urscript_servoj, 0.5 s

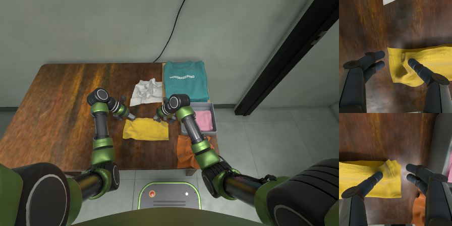R joints -24 9 93 34 -83 107, 509 24 61, 13 -1 -99, 9 -100 2, 48, tips 0 -35 146, 12 30 147, -12 30 147. L joints 13 9 94 41 -111 72, 520 251 61, 13 -2 -99, -24 -97 -1, 47, tips 0 35 146, 12 -30 147, -12 -30 147. Torso joints 621. Base. Head 0 60. Camera 100 1 859, 50 0 -87, 0 -100 0
servoj([-0.4114, 0.1613, 1.6263, 0.6020, -1.4475, 1.8757]) # right
rq_move(158) # right
set_thumb([0.000, -0.035, 0.146]) # right
set_index([0.012, 0.030, 0.147]) # right
set_middle([-0.012, 0.030, 0.147]) # right
servoj([0.2354, 0.1545, 1.6344, 0.7105, -1.9380, 1.2618]) # left
rq_move(159) # left
set_thumb([0.000, 0.035, 0.146]) # left
set_index([0.012, -0.030, 0.147]) # left
set_middle([-0.012, -0.030, 0.147]) # left
set_torso([0.621])
set_base([0.000, 0.000, 0.0000])
set_head([-0.0006, 1.0493])

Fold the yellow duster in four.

servoj([-0.4127, 0.1610, 1.6561, 0.5965, -1.4680, 1.8908]) # right
rq_move(154) # right
set_thumb([0.000, -0.034, 0.145]) # right
set_index([0.012, 0.032, 0.147]) # right
set_middle([-0.012, 0.032, 0.147]) # right
servoj([0.2389, 0.1496, 1.6686, 0.7179, -1.9533, 1.2720]) # left
rq_move(158) # left
set_thumb([0.000, 0.033, 0.145]) # left
set_index([0.012, -0.032, 0.147]) # left
set_middle([-0.012, -0.032, 0.147]) # left
set_head([0.0020, 1.0492])
